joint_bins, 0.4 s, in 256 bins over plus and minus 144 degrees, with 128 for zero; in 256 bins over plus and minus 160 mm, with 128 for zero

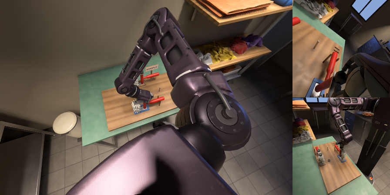R joints 94 32 -140 114 90 -79 -157, 329 -220 151, 0 0 -100, -57 -82 0, 21, tips 13 16 91, 14 62 91, 5 37 62, -8 33 55, -18 33 50. Torso joints 808. Base. Head -39 62. Camera 101 -44 710, 37 -30 -88, -64 -77 0

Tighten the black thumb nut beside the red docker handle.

128 128 128 128 128 128 129 42 129 132 128 129 123 128 128 128 128 128 128 128 128 128 128 128 128 128 128 128 128
